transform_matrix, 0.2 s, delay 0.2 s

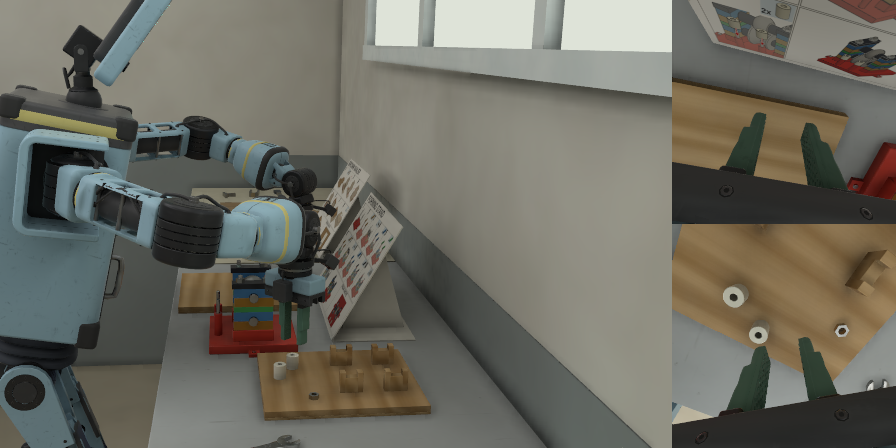R 405 -327 112, -1 -1 -100, 58 -81 0, 29. L 546 226 100, 1 0 -100, -14 -99 0, 35. Base. Camera 70 -1742 648, 27 94 -22, 96 -27 3
right matrix: 0.812 0.583 -0.008 0.405 0.583 -0.812 -0.007 -0.327 -0.011 0.001 -1.000 0.112; gripper: 0.029
left matrix: 0.990 -0.141 0.008 0.546 -0.141 -0.990 -0.001 0.226 0.008 0.000 -1.000 0.100; gripper: 0.035
base: 0.000 0.000 0.000

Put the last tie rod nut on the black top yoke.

right matrix: 0.546 0.838 -0.006 0.423 0.838 -0.546 -0.015 -0.401 -0.016 0.003 -1.000 0.073
left matrix: 0.990 -0.141 0.007 0.546 -0.141 -0.990 0.000 0.226 0.007 -0.001 -1.000 0.100
